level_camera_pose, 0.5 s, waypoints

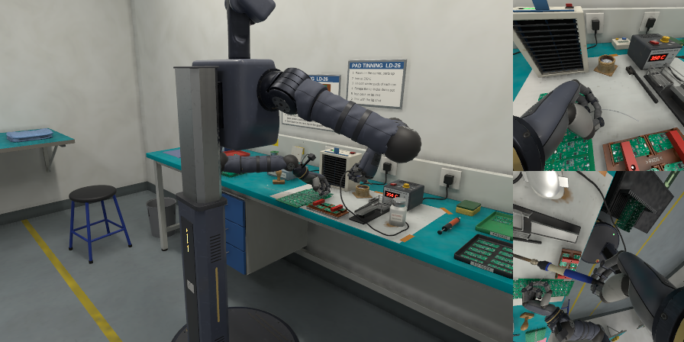R 350 385 1296, -56 46 69, -8 79 -60, 3, tips 16 37 123, 24 56 125, 6 53 124, -10 43 56, -22 42 51. L 306 551 1518, 45 81 -39, -66 0 -75, 0, tips 17 -42 107, 19 -51 108, 7 -45 62, -10 -43 56, -22 -42 51. Base. Camera 579, 0 28 96, 100 1 0
R588596574444546569492579440003t500500500i500500500m500500500r500500500l500500500 L576638629545581461434500425000t500500500i500500500m500500500r500500500l500500500 B500500500

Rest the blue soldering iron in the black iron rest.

R592613572460559570527581448000t503517493i497488495m500494497 Lt501494497i501505497m500500501l501500501
